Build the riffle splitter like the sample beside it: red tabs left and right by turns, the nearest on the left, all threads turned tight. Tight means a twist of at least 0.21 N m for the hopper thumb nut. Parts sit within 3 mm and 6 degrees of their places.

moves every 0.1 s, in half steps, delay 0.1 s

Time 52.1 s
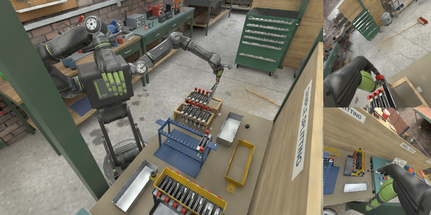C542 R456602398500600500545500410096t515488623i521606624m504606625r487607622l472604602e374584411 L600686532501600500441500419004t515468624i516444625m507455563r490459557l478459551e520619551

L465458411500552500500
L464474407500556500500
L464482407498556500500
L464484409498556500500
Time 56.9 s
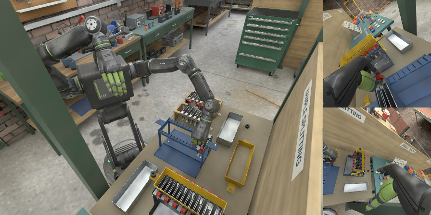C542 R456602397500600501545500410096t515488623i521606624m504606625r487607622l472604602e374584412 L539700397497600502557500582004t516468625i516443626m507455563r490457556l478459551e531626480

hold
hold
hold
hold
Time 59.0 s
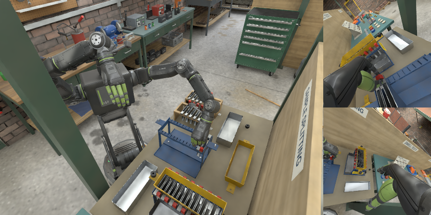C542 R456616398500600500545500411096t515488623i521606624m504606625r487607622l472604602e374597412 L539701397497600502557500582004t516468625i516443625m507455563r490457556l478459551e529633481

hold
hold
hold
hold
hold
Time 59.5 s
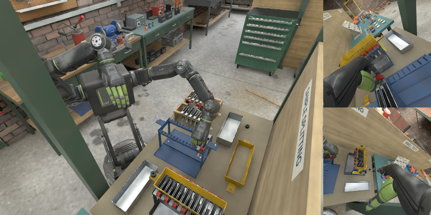C542 R456617397500600500545500410096t515488623i521606624m504606625r487607622l472604602e374599412 L539700397497600502557500582004t516468625i516443625m507455563r490457556l478459551e529634481

L496494503
L496492503
L498490502e505510503
L498490502
R496498503
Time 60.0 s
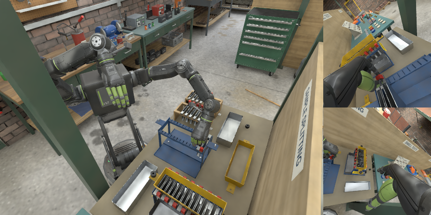C542 R456617397500600500545500410096t515488623i521606624m504606625r487607622l472604602e374599412 L539699398497600502557500582004t516468625i516443625m507455563r490457556l478459551e529635482

hold
hold
Lt500488496i501508498
hold
hold
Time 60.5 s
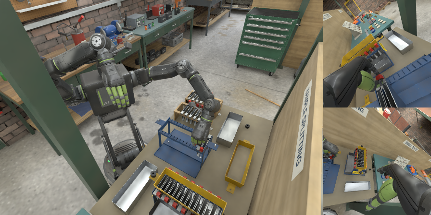C542 R456617398500600500545500411096t515488623i521606624m504606625r487607622l472604602e374599412 L539699398497600502557500582004t515468625i516443625m507455563r490457556l478459551e530635482

hold
hold
L496500501
L496502501500498500500e504510501
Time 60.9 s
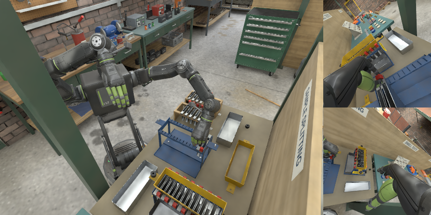C542 R456617398500600500545500410096t515488623i521606624m504606625r487607622l472604602e374599412 L539699398497600502557500582003t515467624i516443626m507455563r490457556l478459551e530635482

L496504501e507514503
L496508501e504514501
L496510501e504514499
L496512501e504516499
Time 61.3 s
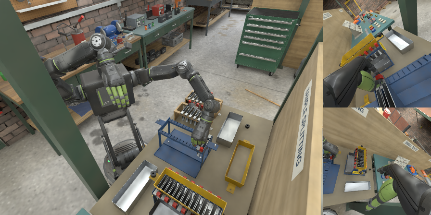C542 R456617398500600500545500410096t515488623i521606624m504606625r487607622l472604602e374599412 L539701397497600502556500583003t515467624i516442626m507455563r490457556l478459551e531637483

L496520503e506520499
L496524503e506520499
L498518502t502489497i502510497e503514495
L498508500e499504494
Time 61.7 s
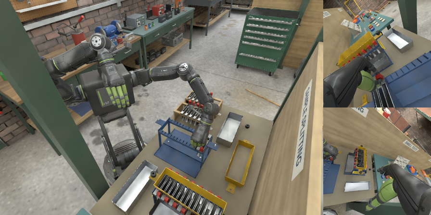C542 R456617398500600500545500410096t515488623i521606624m504606625r487607622l472604602e374599412 L539706398497600502556500583003t515466624i516442626m507455563r490457556l478459551e532641483

L498504500
L496498501
hold
hold
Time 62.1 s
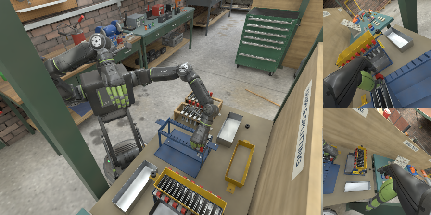C542 R456617398500600500545500410096t515488623i521606624m504606625r487607622l472604602e374599412 L539707397497600502556500583002t515466624i516442626m507455563r490457556l478459551e532641483

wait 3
L498498502
hold
Lt501491497i501511496
hold
hold
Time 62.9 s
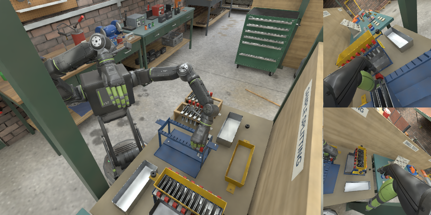C542 R456617398500600500545500410096t515488623i521606624m504606625r487607622l472604602e374599412 L539707398497600502556500583002t515465624i516441626m507455563r490457556l478459551e532641483

L496496501500494500500
L498492502500488500500
L498492502500488498500
L496494501500488498500
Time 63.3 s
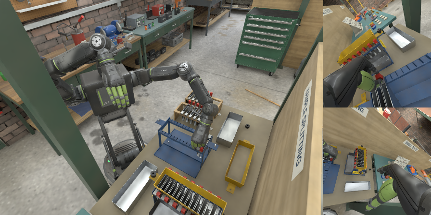C542 R456617398500600500545500410096t515488623i521606624m504606625r487607622l472604602e374599412 L539707398497600502551500586003t515466624i516442626m507455563r490457556l478459551e532640484

L496496501500490500500
L498498500500492500500
L498500500500500500500
L496502501500508500500
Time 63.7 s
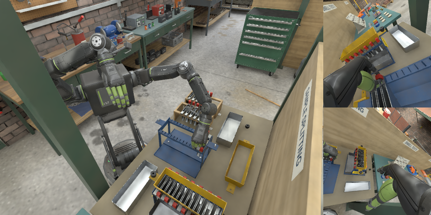C542 R456617398500600500545500411096t515488623i521606624m504606625r487607622l472604602e374599412 L539707398497600502546500589003t514466624i516442626m507455563r490457556l478459551e532639486

L496500501500508500500
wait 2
Lt502493498i501508498
Lt501498499i501503499
Lt500501500i500499500
Lt500503500i500497500
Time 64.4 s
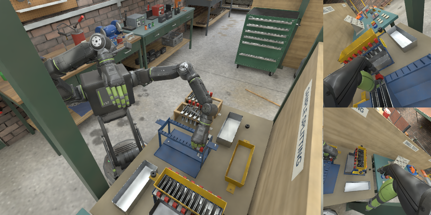C542 R456617398500600500545500410096t515488623i521606624m504606625r487607622l472604602e374599412 L539707398497600502550500587003t515467624i516442626m507455563r490457556l478459551e532640485

Lt500504500i499495500
Lt500508500i499490499m500501505r500500503l500500503
Lt500505500i499492499m500501504r500501504l500501503
Lt501502501i500495500m499501508r500502507l501502506
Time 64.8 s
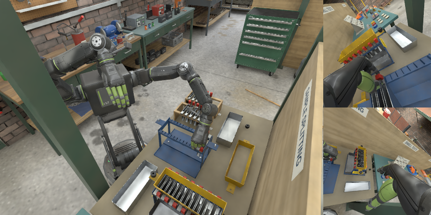C542 R456617398500600500545500410096t515488623i521606624m504606625r487607622l472604602e374599412 L539707398497600502550500587010t514472624i515437626m507455564r490457556l478459551e532640485

Li500499500m499500504r500501504l500501504
Lm500499504r499499504l500500503
Li500501500m500500502r500500502l500500502
Lm500500502r500500502
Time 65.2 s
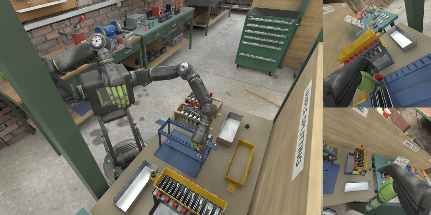C542 R456617398500600500545500411096t515488623i521606624m504606625r487607622l472604602e374599412 L539707398497600502550500587015t515474625i515432625m506456570r490459563l478460557e532640485

Lm500500502
Lm500500502r500501501l500500501
L498482500m500500502r500501501
L498466500r500501501
L496464501r500500501
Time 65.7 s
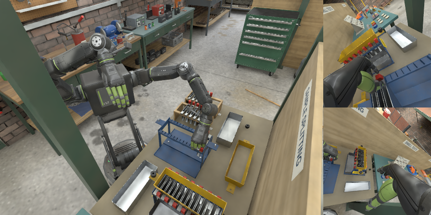C542 R456617398500600500545500411096t515488623i521606624m504606625r487607622l472604602e374599412 L539706398497600502550500587014t515474625i515432626m506456573r490459565l478460559e532640485

L496472503r500500501l501501501
L496482503
L496488501
hold
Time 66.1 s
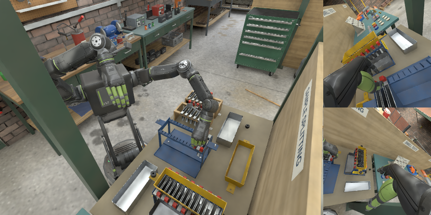C542 R456617398500600500545500410096t515488623i521606624m504606625r487607622l472604602e374599412 L539701398497600502550500587014t515474625i515432626m506457574r490460566l479461560e532637486

hold
hold
R496494501 L498492500
R496480501e502484500 L498478500e500482498
R496462503e502466500 L496462501e500464498
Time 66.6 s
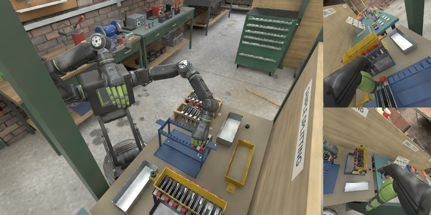C542 R456616398500600500545500410096t515488623i521606624m504606625r487607622l472604602e374599412 L539700398497600502550500587014t515474625i515432626m506457574r490460566l479461560e531637485

R496450503e504456501 L496450501e500454498
R496450501e505456503 L496450503e500456498
R496452501e504458501 L498452502e500458498
R496462501e502460498 L498460502e500462498
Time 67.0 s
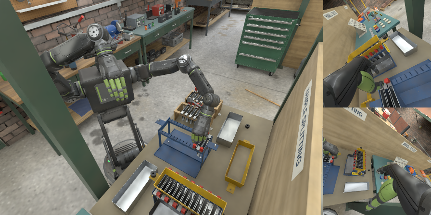C542 R456607398501600500545500410096t515488623i521606624m504606625r487607622l472604602e374590412 L539690398497600502550500587014t515474625i515432626m506457574r490460566l479461560e531628486

R496478501e499470494 L498476500e501474496
L496492501
hold
hold
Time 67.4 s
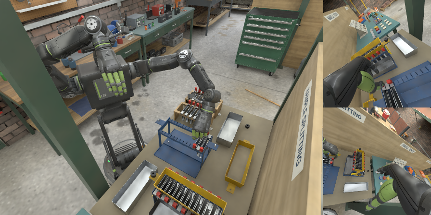C542 R456602397500600500545500411096t515488623i521606624m504606625r487607622l472604602e374583412 L539685397497600502550500587014t515474625i515432626m506457574r490460566l479461560e531622485

hold
hold
B499504504
B497514514
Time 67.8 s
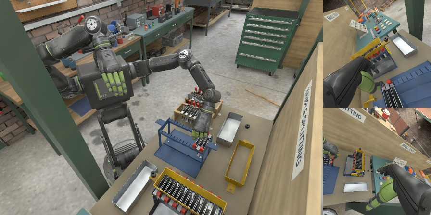C542 R456602398500600500545500410096t515488623i521606624m504606625r487607622l472604602e374584412 L539685398497600502550500587014t515474625i515432626m506457574r490460566l479461560e531622486

L501498504 B493526527
B490536539
B488542546
B487543546
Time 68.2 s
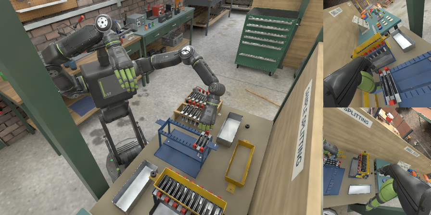C542 R469602407501600501551500414096t515488623i521606624m504606625r487607622l472604602e388583417 L553685414497600502543499590014t515474625i515432626m506457574r490460566l479461560e539622502

B489538541
B492528531
B496515517
B500500508
